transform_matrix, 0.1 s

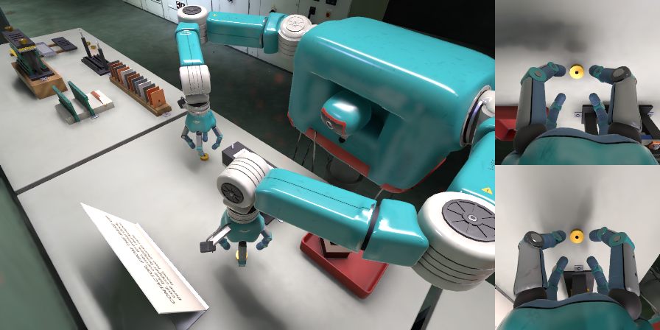R 384 -273 57, -1 0 -100, -77 64 1, 49, tips 0 -31 123, 32 0 123, 0 31 123, -32 0 123. L 489 60 54, 0 0 -100, 80 -60 0, 56, tips 0 32 123, 32 0 123, 0 -38 123, -37 0 123. Base. Camera 670 288 588, -45 -55 -70, -79 61 3
right matrix: -0.636 -0.772 -0.013 0.384 -0.772 0.636 -0.003 -0.273 0.011 0.008 -1.000 0.057; gripper: 0.049; thumb: 0.000 -0.031 0.123; index: 0.032 0.000 0.123; middle: 0.000 0.031 0.123; ring: -0.032 0.000 0.123
left matrix: 0.600 0.800 0.001 0.489 0.800 -0.600 0.001 0.060 0.002 0.000 -1.000 0.054; gripper: 0.056; thumb: 0.000 0.032 0.123; index: 0.032 0.000 0.123; middle: 0.000 -0.038 0.123; ring: -0.037 0.000 0.123
base: 0.000 0.000 0.000

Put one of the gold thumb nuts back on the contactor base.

right matrix: -0.636 -0.772 -0.013 0.384 -0.772 0.636 -0.003 -0.273 0.010 0.008 -1.000 0.057; thumb: 0.000 -0.032 0.123; ring: -0.031 0.000 0.123
left matrix: 0.600 0.800 0.002 0.488 0.800 -0.600 0.002 0.060 0.003 0.000 -1.000 0.054; gripper: 0.045; thumb: 0.000 0.028 0.122; index: 0.027 0.000 0.122; middle: 0.000 -0.033 0.122; ring: -0.032 0.000 0.122
